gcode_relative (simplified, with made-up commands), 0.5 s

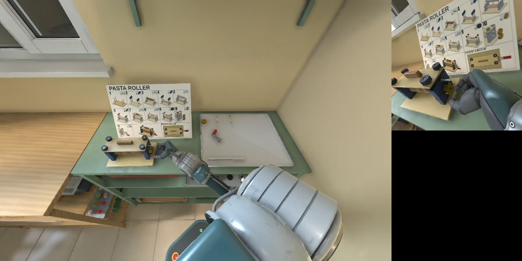R 492 -108 45, 53 66 -54, 78 -63 0, 10, tips 15 29 124, 15 65 125, 6 44 74, -10 40 66, -22 39 59. Base. Head -39 50. Camera 111 -51 619, 50 -40 -77, -63 -78 0

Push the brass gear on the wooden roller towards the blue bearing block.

G91 G1 X10.3 Y-8.7 Z11.3 A-1.0 B1.0 C1.5 S13.3
M100 (thumb) 0.0 -2.2 0.0
M100 (index) -0.4 1.8 -0.4
